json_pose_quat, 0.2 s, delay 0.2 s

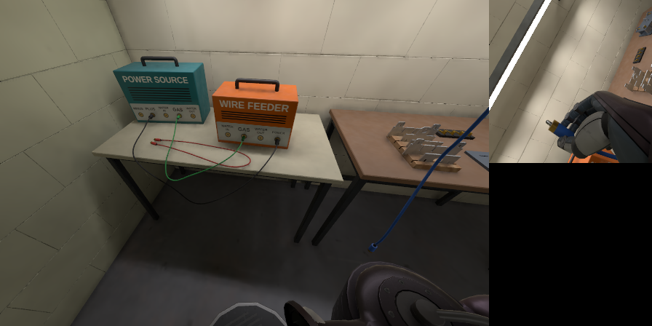R 198 -519 1443, 95 25 17, 29 -93 -24, 10, tips 12 27 105, 20 50 106, 4 50 105, -8 36 47, -18 35 43. Base. Head -24 43. Camera 124 -37 1359, 67 -30 -68, -41 -91 0
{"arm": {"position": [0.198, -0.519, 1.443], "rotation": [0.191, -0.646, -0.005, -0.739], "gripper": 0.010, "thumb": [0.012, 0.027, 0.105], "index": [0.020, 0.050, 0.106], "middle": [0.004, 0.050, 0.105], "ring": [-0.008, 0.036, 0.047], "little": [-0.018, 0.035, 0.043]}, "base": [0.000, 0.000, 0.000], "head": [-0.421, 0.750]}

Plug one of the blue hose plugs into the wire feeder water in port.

{"arm": {"position": [0.198, -0.519, 1.481], "gripper": 0.000, "thumb": [0.017, 0.050, 0.095], "index": [0.018, 0.037, 0.101], "middle": [0.004, 0.040, 0.100], "ring": [-0.008, 0.036, 0.046]}, "head": [-0.420, 0.753]}
